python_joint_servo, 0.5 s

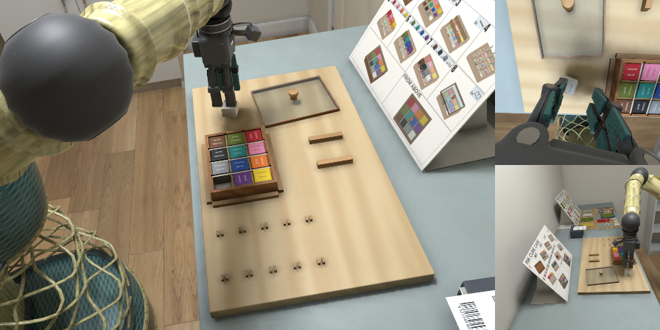R joints 131 32 58 112 120 72 91, 646 -59 98, 0 0 -100, -42 -91 0, 47. Torso joints 444. Camera 499 -866 691, 15 69 -71, 95 -30 -10
arm.servo_j([2.288, 0.552, 1.018, 1.959, 2.101, 1.262, 1.583])
arm.gripper.move(0.047)
torso.move(0.444)

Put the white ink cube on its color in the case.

arm.servo_j([2.267, 0.511, 1.007, 1.942, 2.094, 1.219, 1.655])
